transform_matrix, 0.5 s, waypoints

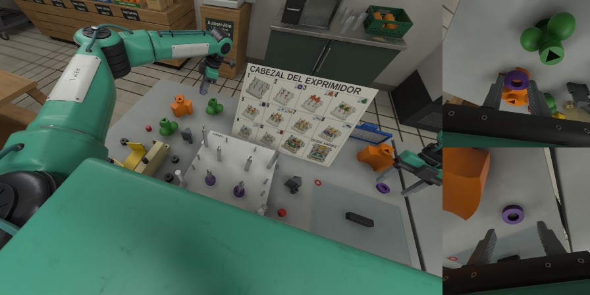R 481 -492 863, -38 14 -91, -35 -94 0, 66. L 682 300 931, -19 35 -92, -87 -50 -1, 37. Base. Camera 122 21 1388, 51 17 -84, 32 -95 0
right matrix: 0.857 -0.348 -0.380 0.481 -0.317 -0.937 0.143 -0.492 -0.406 -0.002 -0.914 0.863; gripper: 0.066
left matrix: 0.459 -0.867 -0.191 0.682 -0.794 -0.498 0.350 0.300 -0.399 -0.009 -0.917 0.931; gripper: 0.037
base: 0.000 0.000 0.000

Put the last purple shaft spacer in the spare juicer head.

right matrix: 0.858 -0.348 -0.379 0.481 -0.318 -0.937 0.143 -0.492 -0.405 -0.002 -0.914 0.864
left matrix: 0.459 -0.866 -0.201 0.589 -0.793 -0.501 0.347 0.243 -0.401 0.000 -0.916 0.977; gripper: 0.000
